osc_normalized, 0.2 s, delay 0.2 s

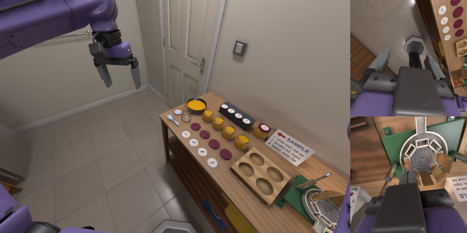R 252 -642 143, -1 0 -100, 76 65 -1, 5. L 494 228 482, 0 0 -100, 0 -100 0, 94. Base. Camera 131 9 708, 70 8 -71, 11 -99 0

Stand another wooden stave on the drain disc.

[0.000, 0.000, -0.010, 0.000, 0.000, 0.000, 1.00, 0.000, 0.000, 0.000, 0.000, 0.000, 0.000, -1.00, 0.000, 0.000, 0.000]
